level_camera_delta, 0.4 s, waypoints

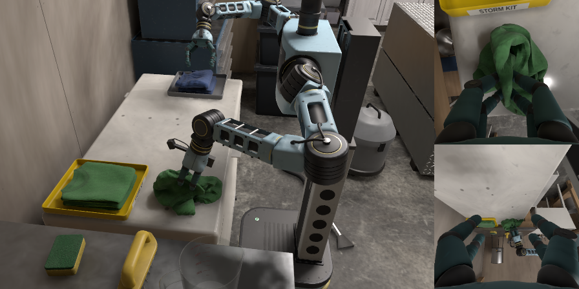R -64 562 1342, -9 71 -70, 99 0 -13, 79, tips 19 -48 131, 19 47 131, -19 47 131, -19 -48 131. L -80 698 773, -29 96 4, 23 3 97, 0, tips 18 8 132, 19 -8 133, -19 -8 133, -19 9 132. Base. Camera 764, 1 59 81, 100 -1 0

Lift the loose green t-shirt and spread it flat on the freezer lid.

R500500500500500500501t500500500i500501500m500500500r500500500 L498471504500497500499t500470480i500544464m500542465r500458465 B500500500
